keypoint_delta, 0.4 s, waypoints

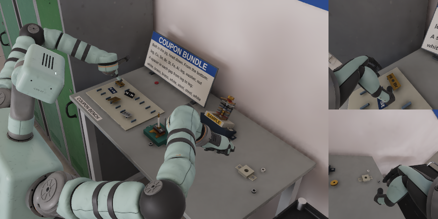R 159 781 807, 8 93 37, 98 0 -21, 11, tips 15 23 90, 14 56 91, 5 37 62. L -210 891 1386, 34 91 26, 61 0 -79, 35, tips 13 -6 93, 12 -72 95, 5 -37 62. Base. Camera 937, 0 61 79, 100 0 0

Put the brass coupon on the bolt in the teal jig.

R500500500505500499496500501t500500501i500500500m500500500 L513541512498500504504500497t501499500m500500500 B500500500
